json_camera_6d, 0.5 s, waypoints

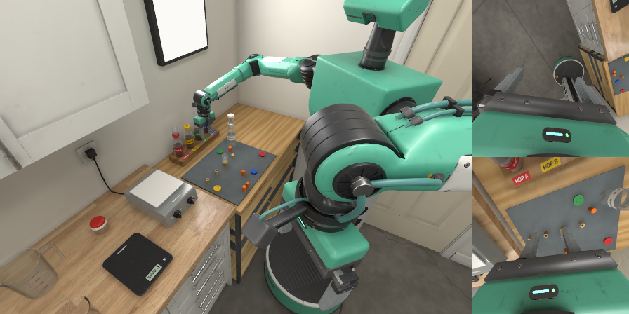R -164 -128 1274, 1 77 64, 64 -49 59, 50. L 104 155 350, 1 77 64, -30 -60 74, 110. Base. Camera 932, -1 -77 -64
{"right": {"position": [-0.164, -0.128, 1.274], "rotation": [-0.766, -0.406, 0.499, 0.643, -0.490, 0.588], "gripper": 0.050}, "left": {"position": [0.104, 0.155, 0.350], "rotation": [-0.953, 0.200, -0.228, -0.303, -0.604, 0.737], "gripper": 0.110}, "base": [0.000, 0.000, 0.000]}

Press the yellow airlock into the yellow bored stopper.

{"right": {"position": [-0.064, -0.037, 1.314], "rotation": [-0.766, -0.399, 0.505, 0.643, -0.487, 0.591], "gripper": 0.050}, "left": {"position": [0.104, 0.155, 0.350], "rotation": [-0.953, 0.200, -0.228, -0.303, -0.605, 0.737], "gripper": 0.110}, "base": [0.000, 0.000, 0.000]}
